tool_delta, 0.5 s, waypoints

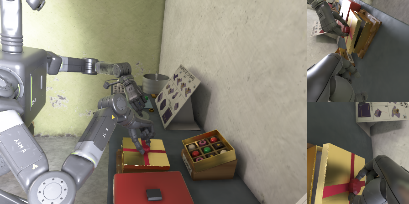R 8 454 729, 39 90 -18, 46 -2 89, 18, tips 15 24 124, 15 69 125, 6 45 66, -10 41 59, -21 41 53. L -24 430 994, 52 85 8, -14 -1 99, 19, tips 15 -23 124, 15 -71 126, 6 -43 74, -10 -40 66, -21 -39 60. Base. Camera 542, 3 35 94, 100 -8 0

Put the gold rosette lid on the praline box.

R511501502501496500485t500506499i501494499m500500500r500500500l500500500 L500500500500500500501t500499500i500501500m500500500r500500500l500500499 B500500500
